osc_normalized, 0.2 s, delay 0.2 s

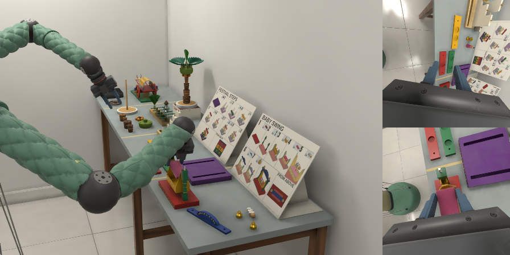R 805 -179 132, 3 52 -85, 100 -6 0, 45. L 677 241 273, 47 -3 -88, 86 -21 47, 38. Base. Camera 209 -1742 867, 37 87 -33, 92 -39 0

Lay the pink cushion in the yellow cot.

[-0.002, 0.003, -0.082, 0.000, 0.000, 0.000, 0.26, 0.000, 0.000, 0.000, 0.000, 0.000, 0.000, 0.31, 0.000, 0.000, 0.000]
